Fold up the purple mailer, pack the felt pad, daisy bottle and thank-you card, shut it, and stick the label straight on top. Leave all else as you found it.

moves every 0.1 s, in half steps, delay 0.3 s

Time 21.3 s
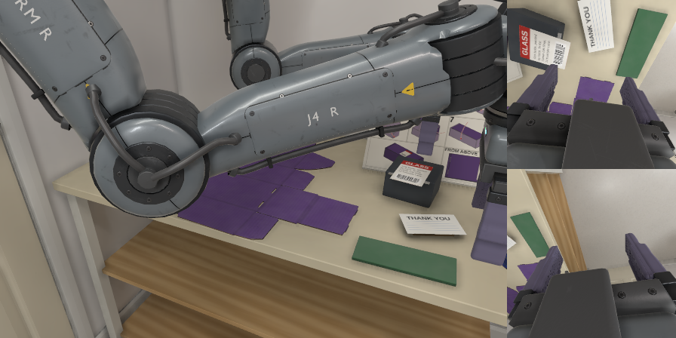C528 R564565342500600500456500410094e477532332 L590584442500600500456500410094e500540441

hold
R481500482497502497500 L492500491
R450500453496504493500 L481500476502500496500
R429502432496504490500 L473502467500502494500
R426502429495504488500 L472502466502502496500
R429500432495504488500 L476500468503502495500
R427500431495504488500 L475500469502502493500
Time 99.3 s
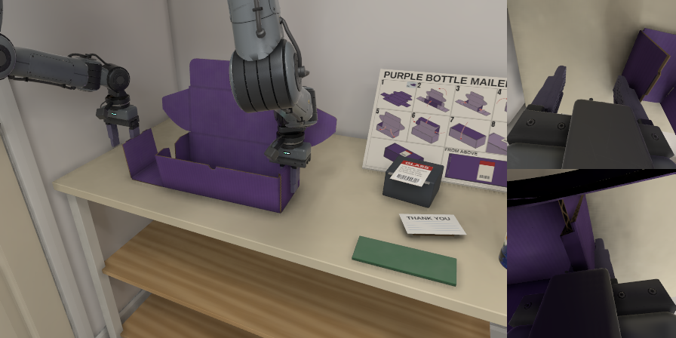C528 R520630473500600500591500460013e504533396 L397620527497600501592503460086e362532451

L496526501
L494546503499500499500
L493554501497500497500
L497550500
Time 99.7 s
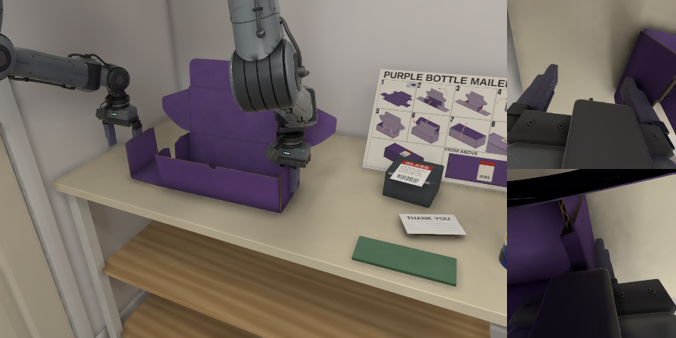C528 R520630473500600500591500460013e504533396 L397621527497600501592503460094e362532453

L509536495500500497500
L519514491
L519480491
L517450492
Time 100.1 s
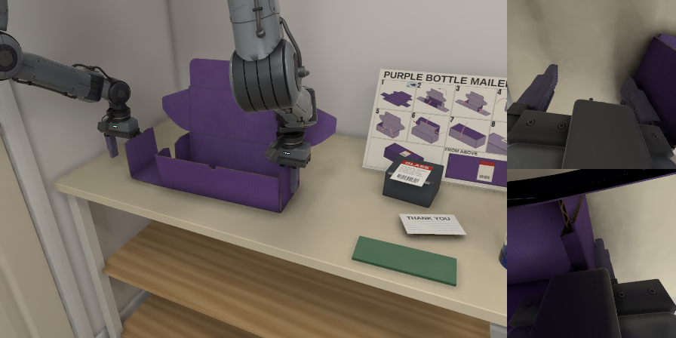C528 R520630473500600500591500460013e504533396 L396633527499600500592501460094e363533457

L525438489
L532440485
L539446481
L545450478
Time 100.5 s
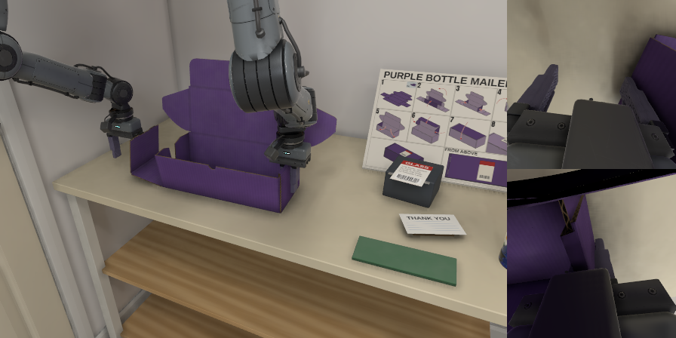C528 R520630473500600500591500459013e504533396 L399626526499600500592501460093e363532453

L552456477
L555464475
L560474474
L561480472
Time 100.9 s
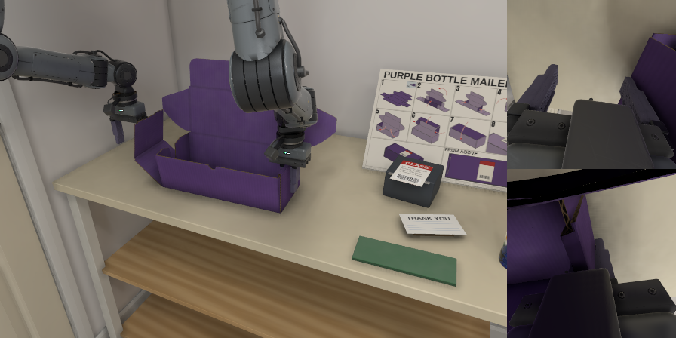C528 R520630473500600500591500460013e504533396 L407614522499600500592500460093e366532448

L558484475
L552488477
L551494479499498496500
L552500477494498487500
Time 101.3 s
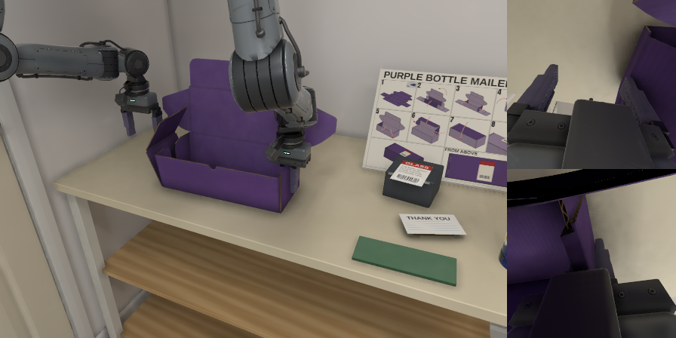C528 R520630473500600500591500459013e504533396 L420607517501600499592499460094e366532448

L558510472491500478500
L560518471490500477500
L554520473490500480500
L549520477492500483488
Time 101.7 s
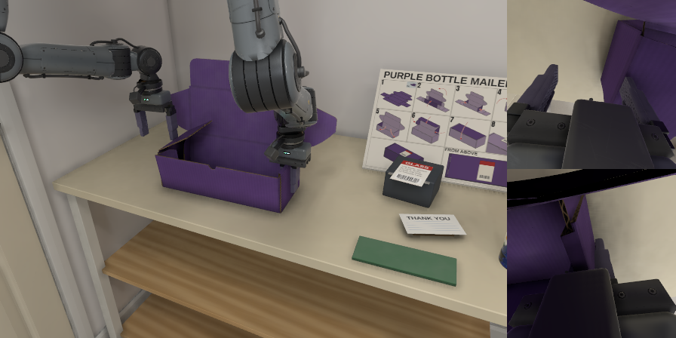C528 R520630473500600500591500459013e504533396 L431606512507600497592492461093e373532445

L538524482496500490500
L523526487500500497483
L507534496500500500500
L496542501500500500475e492506524
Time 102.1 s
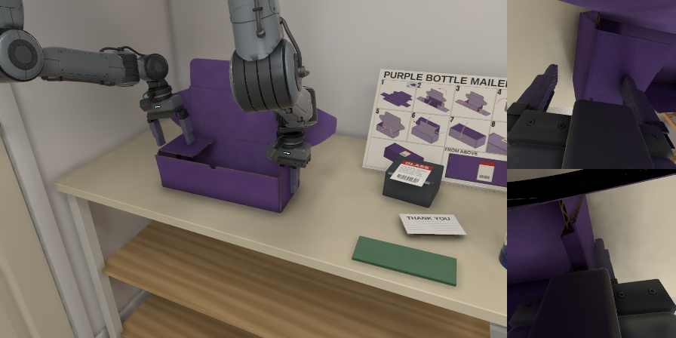C528 R520630473500600500591500459013e504533396 L443611507522597490589476462094e383532441

L487542506
L481536506500500500485
L481530506
L480524507500500503490
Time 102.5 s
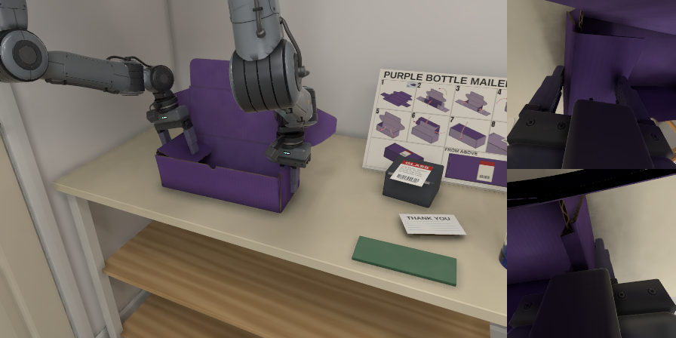C528 R520630473500600500591500459013e504533396 L445619506522597490589476462069e382533446

L483518508505500514479
L485514508511500525480
L485516508513500529500
L487516504514500528500
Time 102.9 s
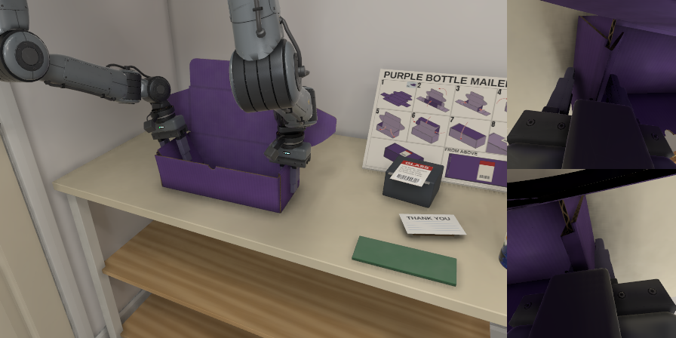C528 R520630473500600500591500460013e504533396 L442625507521597490589477462039e379534449

L486510505509500519500
hold
hold
L494502500
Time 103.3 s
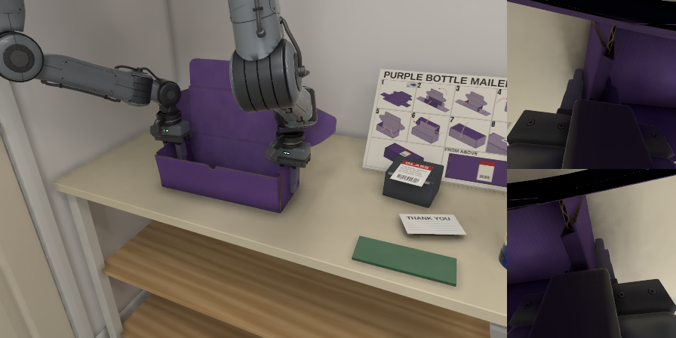C528 R519630473500600500591500460013e504533396 L440628509502600499592498460026e373535459

hold
hold
hold
L496502498501500501495
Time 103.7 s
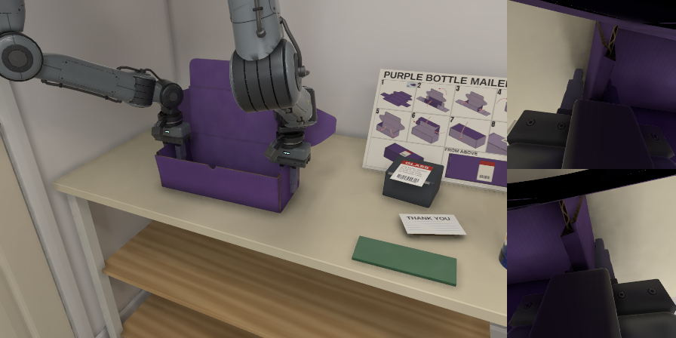C528 R519630473500600500591500460013e504533396 L439628509500600500592499460026e373535459

hold
hold
hold
L496500501500500500495
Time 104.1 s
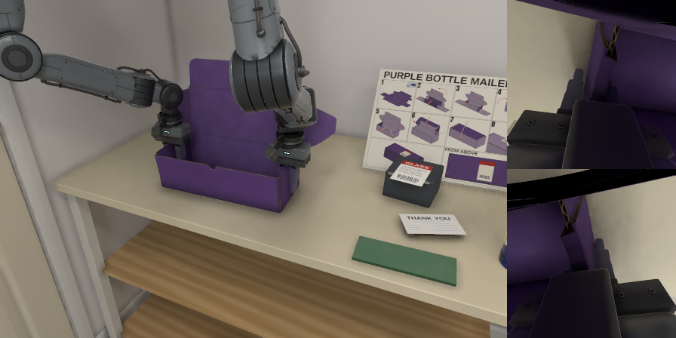C528 R519630473500600500591500460013e504533396 L439628509500600500592500460026e373535460

hold
L499498501499500501495
hold
L500498500500500500495
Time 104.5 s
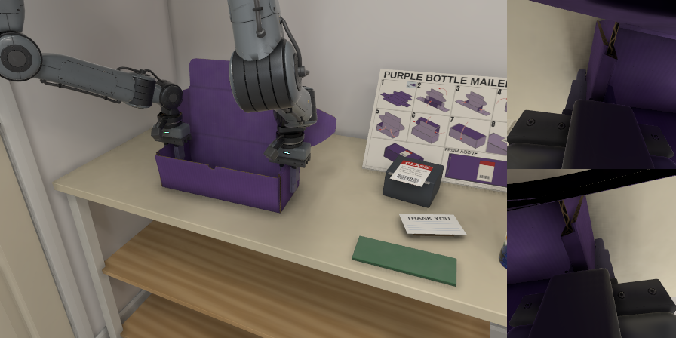C528 R519630473500600500591500460013e504533396 L439628509501600500592500460017e373535459

hold
L500504500
L500512500500500500496
L500518500501500501496
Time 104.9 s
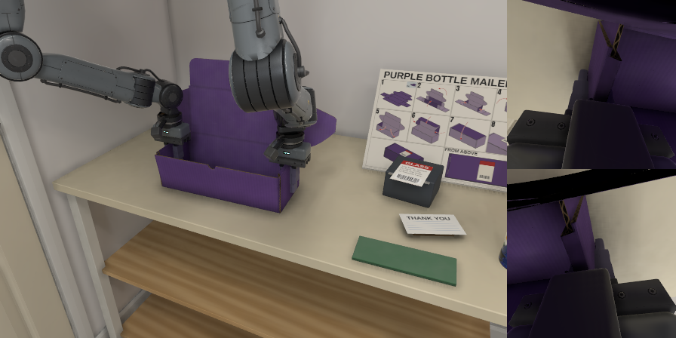C528 R519630473500600500591500460013e504533396 L438628509500600499592500460013e373535459

L500526500501500501505
L500528497
L500532497
L500532497
